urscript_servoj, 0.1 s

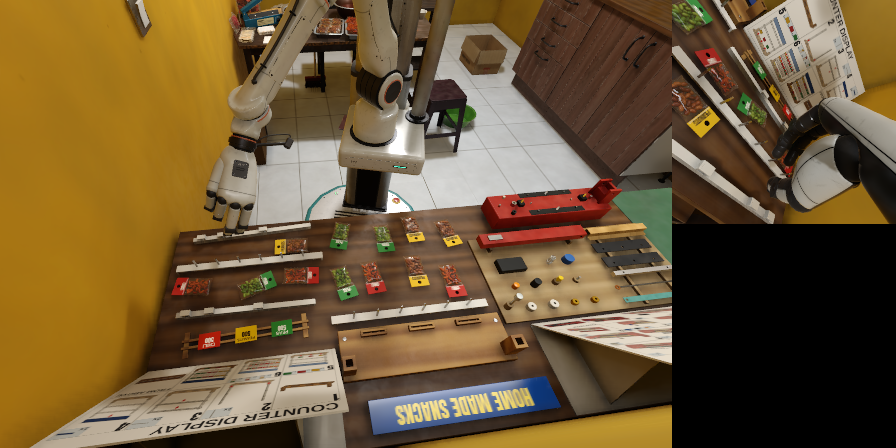R joints 41 12 121 -97 -26 52, 556 -332 112, 17 -40 -90, 95 31 5, 27, tips 21 43 177, 34 91 178, 9 91 178, -14 57 94, -30 55 85. Torso joints 473. Base. Camera 999 11 743, -60 -9 -79, -16 99 1
servoj([0.7203, 0.2084, 2.1096, -1.6846, -0.4494, 0.9034])
rq_move(205)
set_thumb([0.021, 0.043, 0.177])
set_index([0.034, 0.091, 0.178])
set_middle([0.009, 0.091, 0.178])
set_ring([-0.014, 0.057, 0.094])
set_little([-0.030, 0.055, 0.085])
set_torso([0.473])
set_base([0.000, 0.000, 0.0000])

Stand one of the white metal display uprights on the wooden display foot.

servoj([0.7714, 0.2848, 2.0420, -1.7981, -0.6360, 1.1442])
rq_move(204)
set_middle([0.009, 0.090, 0.178])
set_little([-0.029, 0.055, 0.085])
